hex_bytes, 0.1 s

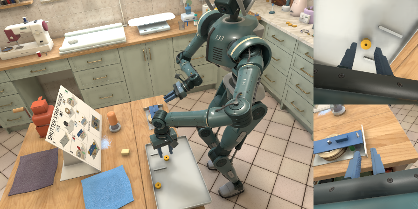R -48 828 1114, -88 45 -15, -17 -1 99, 22. L -64 830 704, 0 100 0, -94 0 -34, 38. Base. Camera 880, -8 61 79, 99 13 0

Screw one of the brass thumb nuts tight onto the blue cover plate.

7D77FA83F800800800CCB800800826800800800A6E800800800
